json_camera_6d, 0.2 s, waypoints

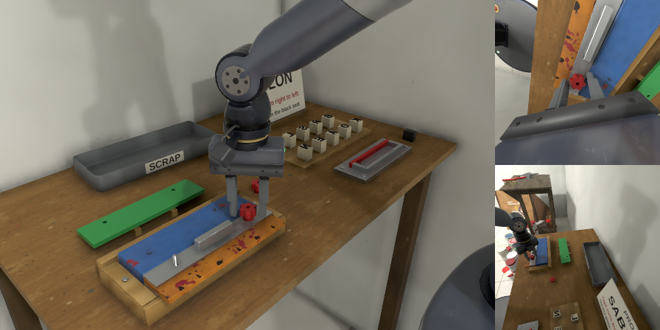R 1 70 683, 1 88 47, -99 -4 11, 36. Base. Camera 455, -1 -88 -47
{"arm": {"position": [0.001, 0.070, 0.683], "rotation": [-0.114, 0.472, -0.874, -0.993, -0.044, 0.105], "gripper": 0.036}, "base": [0.000, 0.000, 0.000]}

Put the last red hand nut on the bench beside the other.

{"arm": {"position": [0.001, 0.070, 0.683], "rotation": [-0.592, 0.388, -0.707, -0.806, -0.271, 0.526], "gripper": 0.036}, "base": [0.000, 0.000, 0.000]}
